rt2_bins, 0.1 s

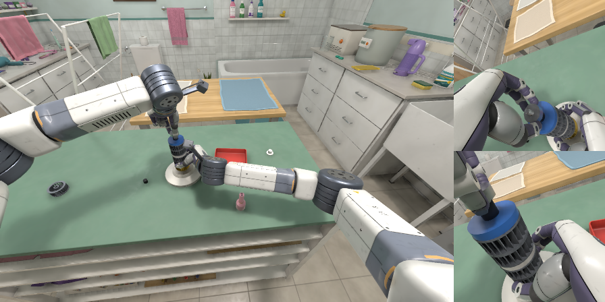R 618 123 909, 28 77 -57, 94 -34 0, 49, tips 16 14 124, 24 77 125, 6 77 125, -10 43 56, -22 42 51. L 617 128 1038, 1 -1 -100, -90 -43 0, 20, tips 14 -29 124, 25 -65 125, 6 -64 124, -10 -42 56, -22 -42 51. Base. Camera 131 -8 1384, 74 -7 -67, -9 -100 0

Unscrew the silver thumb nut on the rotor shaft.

0 128 128 128 128 128 128 165 128 128 128 128 128 128 128 128 128 128 128 128 128 128 128 128 128 128 129 128 148 240 128 128 128 128 128 128 128 128 128 128 128 128 128 128 128 128 128 128
